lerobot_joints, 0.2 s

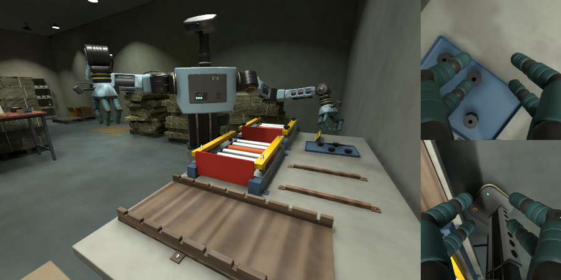R joints 81 100 -64 122 -79 104 -16, 332 -419 261, 0 0 -100, -78 -63 0, 39, tips 19 -28 131, 19 28 131, -19 28 131, -19 -28 131. L joints 120 135 -107 99 -93 76 -128, 260 635 133, 46 -2 -89, -6 -100 0, 43, tips 19 30 131, 19 -30 131, -19 -31 131, -19 31 131. Torso joints 809. Base. Camera 1086 -191 379, -94 19 -28, 20 98 -3
{"right_j1.pos": 81.3, "right_j2.pos": 100.1, "right_j3.pos": -64.3, "right_j4.pos": 121.8, "right_j5.pos": -79.5, "right_j6.pos": 103.5, "right_j7.pos": -15.8, "right_grip.pos": 35, "right_thumb_x.pos": 18.8, "right_thumb_y.pos": -27.7, "right_thumb_z.pos": 131.1, "right_index_x.pos": 18.6, "right_index_y.pos": 28.0, "right_index_z.pos": 131.0, "right_middle_x.pos": -18.6, "right_middle_y.pos": 27.7, "right_middle_z.pos": 131.1, "right_ring_x.pos": -18.6, "right_ring_y.pos": -27.9, "right_ring_z.pos": 130.9, "left_j1.pos": 119.6, "left_j2.pos": 134.8, "left_j3.pos": -106.7, "left_j4.pos": 99.2, "left_j5.pos": -92.9, "left_j6.pos": 76.2, "left_j7.pos": -128.1, "left_grip.pos": 39, "left_thumb_x.pos": 18.7, "left_thumb_y.pos": 29.9, "left_thumb_z.pos": 130.9, "left_index_x.pos": 18.6, "left_index_y.pos": -29.7, "left_index_z.pos": 130.6, "left_middle_x.pos": -18.6, "left_middle_y.pos": -30.5, "left_middle_z.pos": 130.5, "left_ring_x.pos": -18.6, "left_ring_y.pos": 30.5, "left_ring_z.pos": 131.2, "t1.pos": 808.8, "forward.pos": 0.0, "left.pos": 0.0, "turn_left.pos": 0.0}

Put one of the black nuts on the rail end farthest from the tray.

{"right_j1.pos": 81.4, "right_j2.pos": 100.0, "right_j3.pos": -64.2, "right_j4.pos": 121.8, "right_j5.pos": -79.5, "right_j6.pos": 103.7, "right_j7.pos": -15.7, "right_grip.pos": 35, "right_thumb_x.pos": 18.8, "right_thumb_y.pos": -27.7, "right_thumb_z.pos": 131.0, "right_index_x.pos": 18.6, "right_index_y.pos": 28.1, "right_index_z.pos": 131.0, "right_middle_x.pos": -18.6, "right_middle_y.pos": 27.6, "right_middle_z.pos": 131.0, "right_ring_x.pos": -18.6, "right_ring_y.pos": -28.4, "right_ring_z.pos": 130.8, "left_j1.pos": 123.6, "left_j2.pos": 134.4, "left_j3.pos": -113.8, "left_j4.pos": 88.4, "left_j5.pos": -93.1, "left_j6.pos": 68.8, "left_j7.pos": -134.2, "left_grip.pos": 39, "left_thumb_x.pos": 18.7, "left_thumb_y.pos": 30.1, "left_thumb_z.pos": 130.9, "left_index_x.pos": 18.6, "left_index_y.pos": -29.3, "left_index_z.pos": 130.6, "left_middle_x.pos": -18.6, "left_middle_y.pos": -30.9, "left_middle_z.pos": 130.6, "left_ring_x.pos": -18.6, "left_ring_y.pos": 30.7, "left_ring_z.pos": 131.2, "t1.pos": 808.0, "forward.pos": 0.0, "left.pos": 0.0, "turn_left.pos": 0.0}
